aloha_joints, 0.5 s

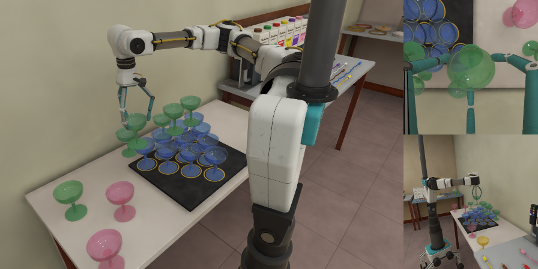R joints 95 43 -86 109 93 -94 21, 577 -162 263, 0 0 -100, 71 71 1, 85, tips 0 -49 200, 43 25 200, -42 24 199. Torso joints 344. Base. Camera -44 501 771, 38 -74 -55, -89 -46 0
[1.656, 0.753, -1.509, 1.896, 1.623, -1.643, 0.359, 0.49, 0.000, -0.049, 0.200, 0.043, 0.025, 0.200, -0.042, 0.024, 0.199, 0.344, 0.000, 0.000, 0.000]

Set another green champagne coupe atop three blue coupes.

[1.636, 0.958, -1.491, 1.988, 1.618, -1.657, 0.247, 0.41, 0.000, -0.046, 0.199, 0.037, 0.020, 0.199, -0.038, 0.022, 0.199, 0.344, 0.000, 0.000, 0.000]
